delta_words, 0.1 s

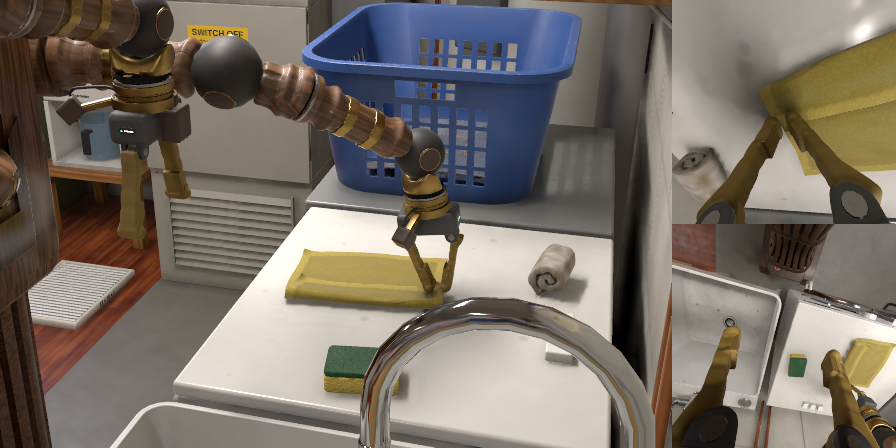R -207 400 924, 0 100 0, 28 0 96, 100. L 149 645 1195, 16 99 -1, -95 16 26, 7. Camera 670, 0 42 91, 100 1 0

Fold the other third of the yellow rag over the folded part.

R right 0 tipaway 0 L up 6 ccw 1 tipleft 1 close 2
